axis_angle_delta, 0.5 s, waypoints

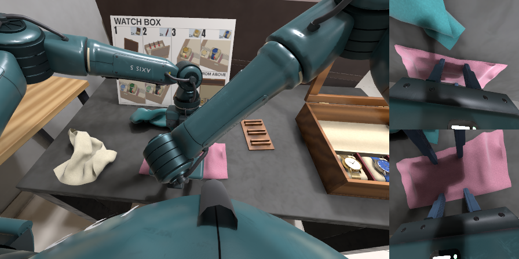R 313 62 16, 37 1 -93, 1 -100 0, 44. L 403 60 16, -29 -1 -96, 1 -100 1, 44. Base. Head 6 49. Camera 106 8 429, 66 7 -75, 10 -100 0

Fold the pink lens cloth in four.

right position: 0.0 0.0 -0.4; rotation: -0.63 -0.04 0.78 0.4; gripper: 3.2
left position: 0.0 0.0 -0.4; rotation: -0.31 0.94 -0.16 0.2; gripper: 3.2
base: 0.0 0.0 0.0
head: 0.1 0.0
